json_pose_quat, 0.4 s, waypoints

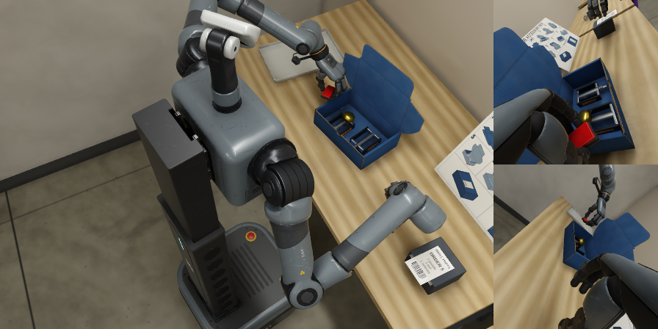R 392 -321 952, 16 3 -99, 36 93 9, 50, tips 17 14 124, 27 80 125, 6 80 125, -16 80 121. L 525 152 929, -2 -1 -100, -40 92 0, 29, tips 16 -23 124, 26 -69 125, 6 -69 124, -13 -42 57. Base. Camera -283 -660 2219, 27 47 -84, 83 -55 -5
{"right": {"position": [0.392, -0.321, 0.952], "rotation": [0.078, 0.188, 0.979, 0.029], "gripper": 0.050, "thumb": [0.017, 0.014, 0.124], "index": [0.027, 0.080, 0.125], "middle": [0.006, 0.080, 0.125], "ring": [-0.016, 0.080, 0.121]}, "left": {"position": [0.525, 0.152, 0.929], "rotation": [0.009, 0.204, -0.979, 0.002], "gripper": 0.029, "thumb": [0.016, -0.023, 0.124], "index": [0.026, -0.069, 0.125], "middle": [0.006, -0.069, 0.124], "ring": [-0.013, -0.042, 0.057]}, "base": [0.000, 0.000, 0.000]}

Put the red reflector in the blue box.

{"right": {"position": [0.392, -0.321, 0.951], "thumb": [0.017, 0.013, 0.124]}, "left": {"position": [0.518, 0.000, 0.928], "rotation": [0.012, 0.047, -0.999, 0.006], "gripper": 0.015, "thumb": [0.017, -0.034, 0.122], "index": [0.025, -0.064, 0.124], "middle": [0.006, -0.064, 0.123], "ring": [-0.013, -0.041, 0.058]}}
